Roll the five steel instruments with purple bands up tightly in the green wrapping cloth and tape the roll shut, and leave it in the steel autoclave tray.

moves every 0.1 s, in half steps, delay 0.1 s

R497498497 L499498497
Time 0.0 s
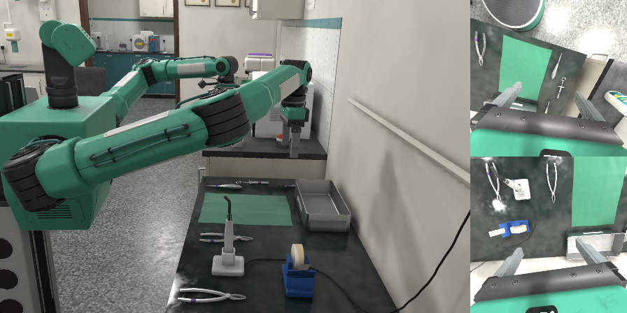C519 R543590519499600501492499600110e495548440 L494595618500600500492500600110e411554658

R499494497 L499492497
R499480497e500486506 L497480497e504480499
R497464497e501468504 L497462497e503464499
R497450497e500458506 L497450497e504456499
R497446497e500458508 L497446497e505454497
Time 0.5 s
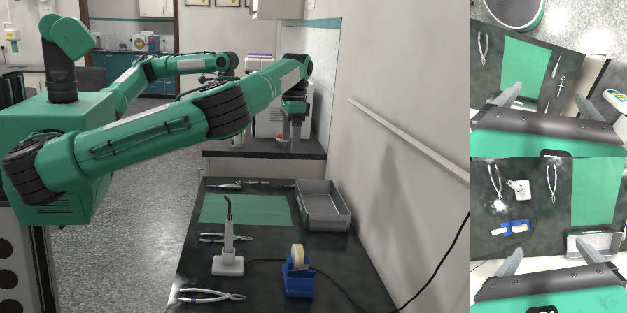C519 R543585519499600501492499600110e495544440 L494590618500600500492500600110e411550658

R498452499e500460506 L498452499e505456497
R498458499e500462506 L498456499e504458499
R499460497e501462504 L499458497e504458499
R497458497e501462504 L499458497e504456499
R497468497e504466501 L497468497e504460499
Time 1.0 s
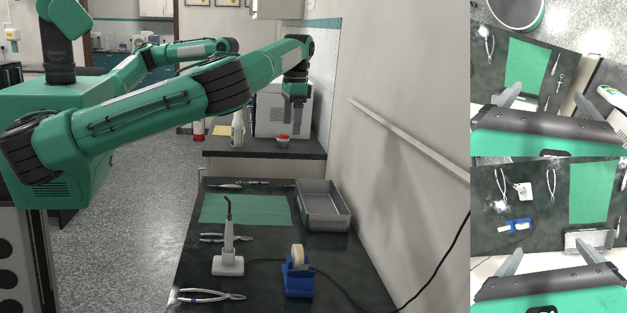C519 R544573519499600501492499600110e494532440 L494577618500600500492500600110e411539658

R497484497 L497484497e502476501
hold
hold
hold
hold
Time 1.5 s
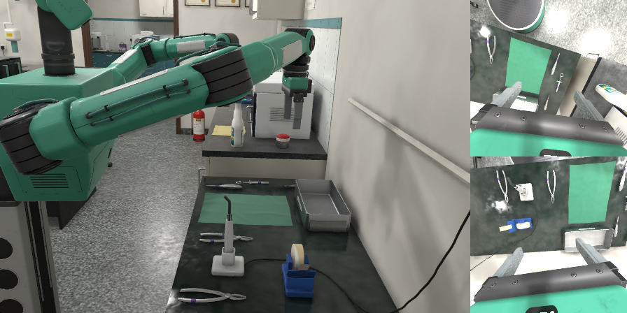C519 R544570519499600501492499600110e495528440 L494575618500600500492500600110e411534658

hold
B501506498
B504517495
B507529491
B509540488
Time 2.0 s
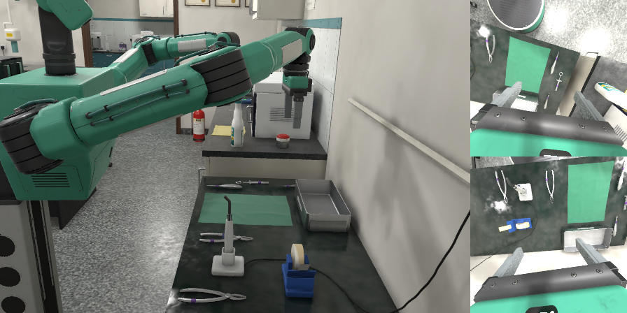C519 R544569521500600501493499600110e495527442 L496574621500600501493499600110e412534661

B510550486
B512556484
B513558482
B513559482
B513556484
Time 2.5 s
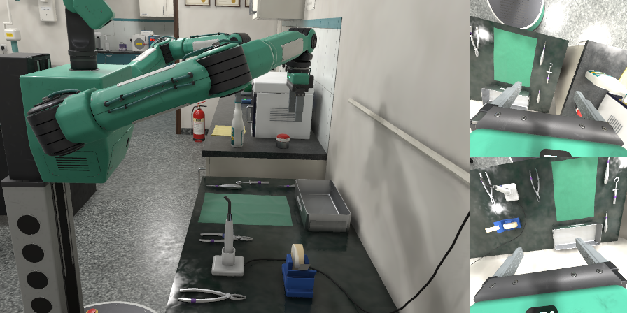C519 R549570542500600501499499600110e495527463 L507575644500600500498500600110e425534686

B511550486
B509541488
B507530491
B504518494
hold
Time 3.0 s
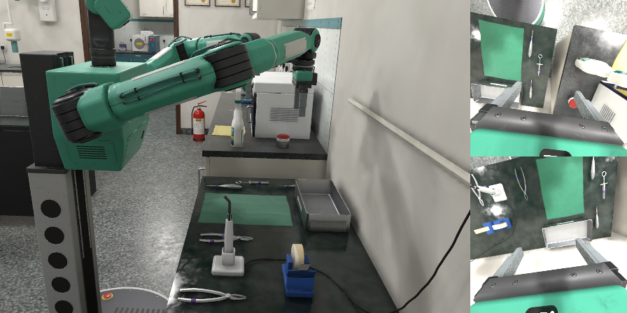C519 R555570556499600501504499600110e497527481 L517575661500600500503500600110e438534708

hold
hold
hold
hold
hold
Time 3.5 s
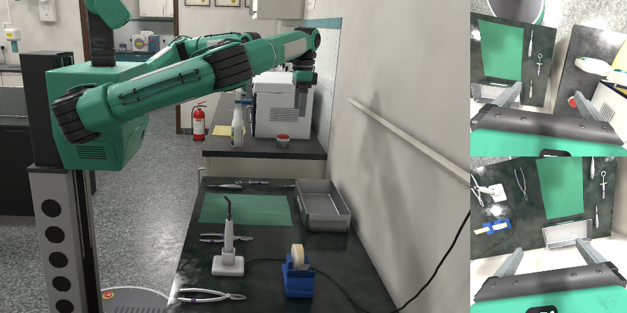C519 R555570556500600501504499600110e497527483 L518575660500600500503500600110e439534709

hold
hold
hold
hold
R490502519522498504500
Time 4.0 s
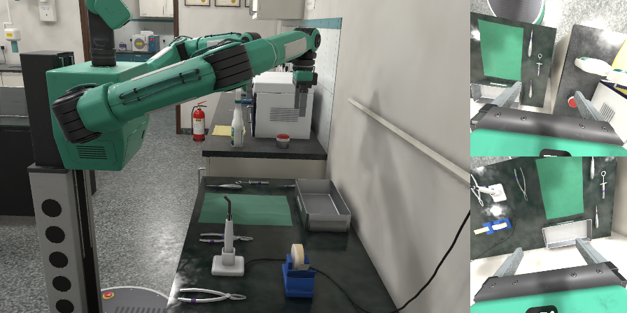C519 R555570556500600501504499600110e497527483 L518575660500600500503500600110e439534709

R485502538546498506495
R481492545563502510500
R479476549575506512492
R478452551585514516500
R484430544590522517497 L497500493
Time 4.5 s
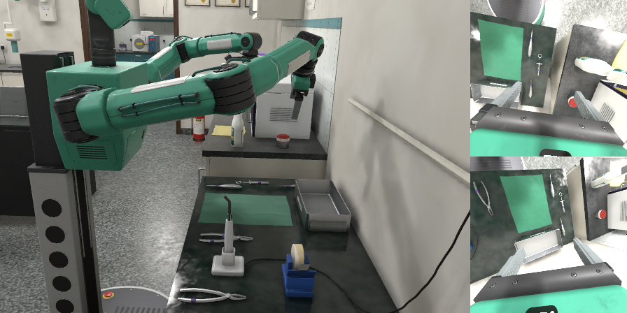C519 R551567567493587549508452587101e499539471 L518575660500600500503500600110e439534709

R500410522592532519500e484588420 L491514470
R515398497589538523496 L487530437
R531394467585546526500 L485544408
R545402441578554531496 L482552389
R559418413573560534500 L479558380
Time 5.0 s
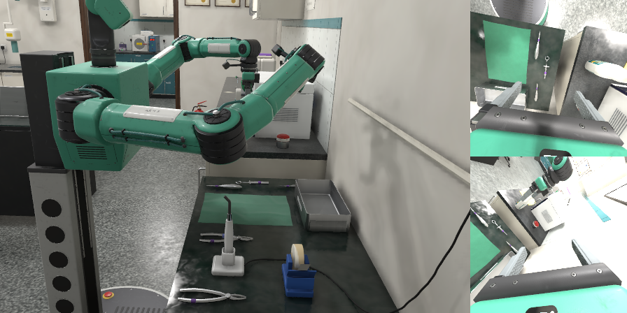C519 R556543567510526596542412520090e494560451 L516583645500600500503500600110e444532707

R564438394564560536497 L479558380500498500497
R559466391550554536500 L483552395
R547490399539548534500 L485542414
R542504406531544530496 L486536424498500500493
R530512414524538527500 L486532430
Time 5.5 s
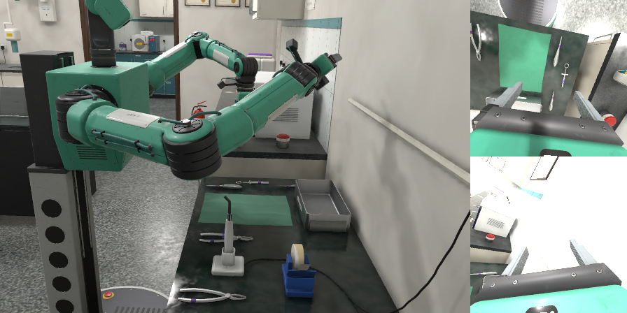C519 R572533541555492583561435454083e481561430 L512597617500600501502499600100e461527696

R520520422518532526500 L489530439498498500500
R518526424516530525500e456394488 L490528443
R518530426514530525500e464422495 L490528445
R514546415512534533500 L488534431498500500491
R506570391514542543497 L487546408e568498417
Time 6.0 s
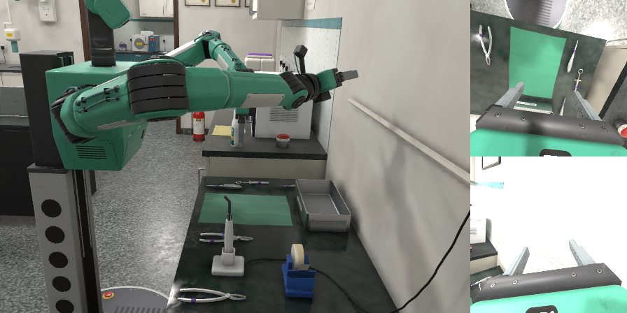C519 R578540520578496563556459428083e468532422 L510605601500600500501500600092e474526685

R493588375515546550500e447408511 L482554389500498500491e578500395
R475602371512548555500e452430505 L481558381e579512382
R460606387508542556495e458448505 L483558383500498500491e572518383
R449600411505534552500e466470498 L485554395e559522391
R442592428503530547500e473498483 L483548405498498500493e547526399
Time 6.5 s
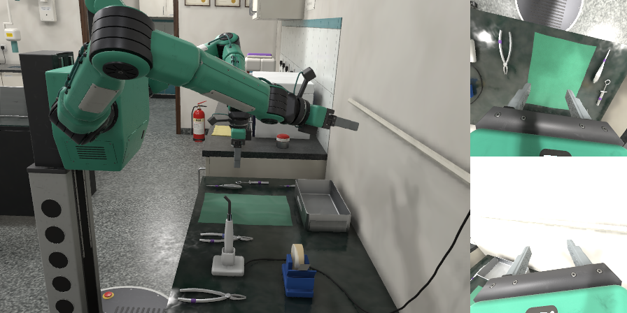C519 R573565489590531530534490407075e454513422 L506621571499600501500499600073e494527658

R428590436501526549500e471518470 L483548403e541532398
R414594439501524551496e468528464 L484552397e537538387
R397596442500522555500e465540459 L484556391e530544383
R381594450499520559497e461566448 L484556389e522548380
R368586457499516561500e458592441 L486550402498500498500
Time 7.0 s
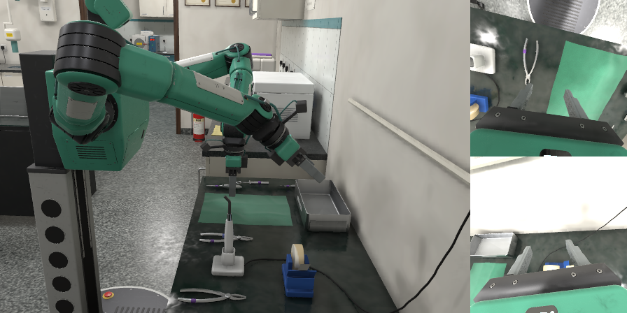C519 R551591470571569510511503401068e443518412 L502635542499600501499499600066e504535628

R360576464497512558500e457606445 L488538421498500498497
R361562470496508556500e461598458 L493524452
R368548476496506552497e463584469 L495510483
R379534482495504548500e468560478
R389524484496502542500e470536486
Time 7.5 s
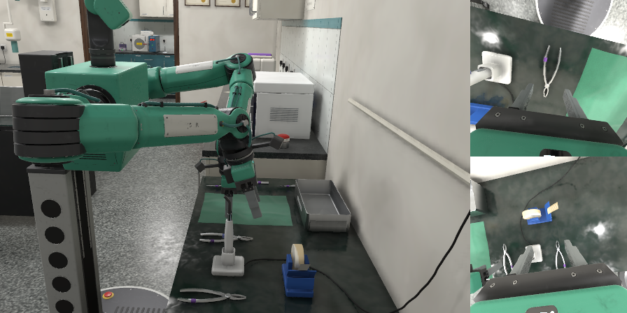C519 R515609460528596502499503400065e430543399 L500643527500600500499500600063e506543609

R401516486497502536500e473526491
R411512488498500534500e477524492
R436530492498500524500e491524496 L500498502
R474560499e504516499
R496590501500498502500e514516501 L500498502
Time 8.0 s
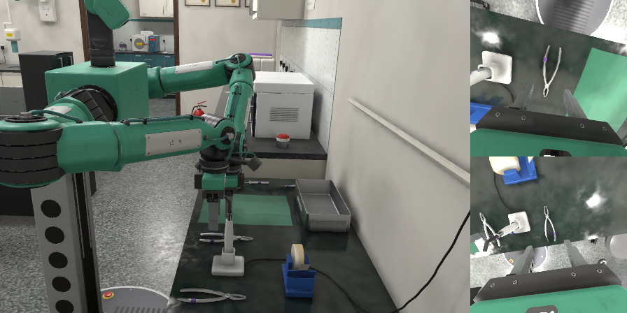C519 R493617456500600500497500400065e422552396 L500643527500600500499500600063e506543609

R502606502e524524502
R500600502
R500580502
R499548504
R499518504
